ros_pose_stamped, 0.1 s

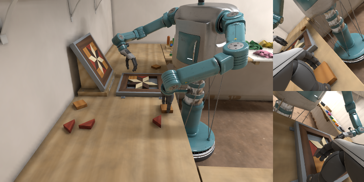R 453 -196 71, -2 7 -100, -28 96 7, 52, tips 15 13 124, 21 80 125, 4 80 125. L 473 272 22, 0 0 -100, 44 90 0, 53, tips 16 -13 124, 21 -81 126, 4 -81 125. Base. Camera 959 889 519, -40 -79 -47, -89 45 0
right_pose: {position: {x: 0.4530, y: -0.1955, z: 0.0706}, orientation: {x: 0.141, y: -0.989, z: -0.036, w: 0.004}}
right_gripper: {position: 0.0518}
right_thumb: {thumb_x: 0.0149, thumb_y: 0.0134, thumb_z: 0.1244}
right_index: {index_x: 0.0213, index_y: 0.0801, index_z: 0.1252}
right_middle: {middle_x: 0.0039, middle_y: 0.0804, middle_z: 0.1252}
left_pose: {position: {x: 0.4729, y: 0.2717, z: 0.0220}, orientation: {x: 0.225, y: 0.974, z: 0.000, w: 0.000}}
left_gripper: {position: 0.0528}
left_thumb: {thumb_x: 0.0155, thumb_y: -0.0130, thumb_z: 0.1243}
left_index: {index_x: 0.0212, index_y: -0.0805, index_z: 0.1256}
left_middle: {middle_x: 0.0040, middle_y: -0.0810, middle_z: 0.1251}
base: {forward: 0.0000, left: 0.0000, turn_left: 0.000}

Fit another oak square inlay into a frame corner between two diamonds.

right_pose: {position: {x: 0.4811, y: -0.2492, z: 0.0706}, orientation: {x: 0.046, y: -0.999, z: -0.027, w: 0.002}}
right_gripper: {position: 0.0521}
right_thumb: {thumb_x: 0.0150, thumb_y: 0.0139, thumb_z: 0.1244}
right_index: {index_x: 0.0213, index_y: 0.0798, index_z: 0.1252}
right_middle: {middle_x: 0.0039, middle_y: 0.0804, middle_z: 0.1251}
left_pose: {position: {x: 0.4725, y: 0.2708, z: 0.0330}, orientation: {x: 0.225, y: 0.974, z: 0.000, w: 0.000}}
left_gripper: {position: 0.0375}
left_thumb: {thumb_x: 0.0165, thumb_y: -0.0285, thumb_z: 0.1225}
left_index: {index_x: 0.0211, index_y: -0.0695, index_z: 0.1246}
left_middle: {middle_x: 0.0040, middle_y: -0.0730, middle_z: 0.1241}
base: {forward: 0.0001, left: 0.0002, turn_left: 0.000}
